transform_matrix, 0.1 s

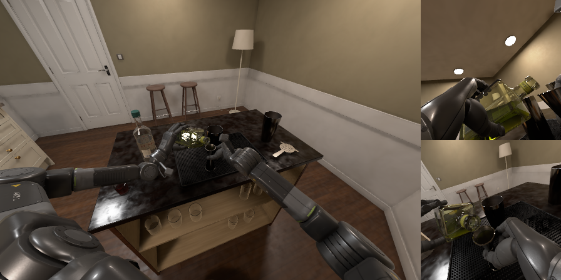R 500 242 95, -8 76 -64, 99 11 0, 6, tips 16 31 124, 16 59 125, 6 45 63, -10 43 56, -22 42 51. L 507 370 154, 92 -23 -31, -34 -13 -93, 83, tips 15 2 124, 20 -97 126, 4 -93 126, -13 -94 122, -28 -95 107. Camera 72 42 538, 72 34 -60, 43 -90 0
right matrix: -0.066 0.994 -0.083 0.500 0.638 0.106 0.763 0.242 0.767 -0.003 -0.642 0.095; gripper: 0.006; thumb: 0.016 0.031 0.124; index: 0.016 0.059 0.125; middle: 0.006 0.045 0.063; ring: -0.010 0.043 0.056; little: -0.022 0.042 0.051
left matrix: -0.175 -0.344 0.923 0.507 -0.965 -0.125 -0.229 0.370 0.195 -0.931 -0.310 0.154; gripper: 0.083; thumb: 0.015 0.002 0.124; index: 0.020 -0.097 0.126; middle: 0.004 -0.093 0.126; ring: -0.013 -0.094 0.122; little: -0.028 -0.095 0.107

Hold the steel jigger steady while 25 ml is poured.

right matrix: -0.067 0.994 -0.084 0.500 0.638 0.108 0.763 0.242 0.767 -0.002 -0.641 0.095; gripper: 0.000; thumb: 0.016 0.044 0.120; index: 0.018 0.046 0.121; ring: -0.010 0.042 0.056; little: -0.021 0.041 0.051
left matrix: -0.175 -0.342 0.923 0.507 -0.961 -0.143 -0.235 0.370 0.212 -0.929 -0.304 0.156; gripper: 0.068; thumb: 0.014 -0.045 0.118; index: 0.022 -0.085 0.128; middle: 0.004 -0.084 0.126; ring: -0.012 -0.089 0.122; little: -0.028 -0.094 0.108
